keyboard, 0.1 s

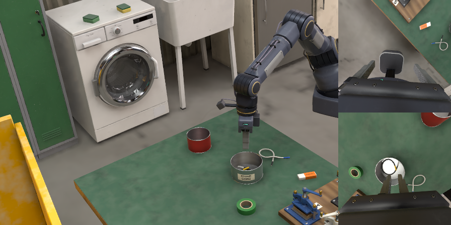R 141 1060 1481, -7 99 -8, 18 9 98, 19. L 547 925 1498, 0 100 0, -94 0 34, 110. Camera 1177, -6 52 85, 99 12 0

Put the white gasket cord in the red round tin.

R> d12 w4 z13
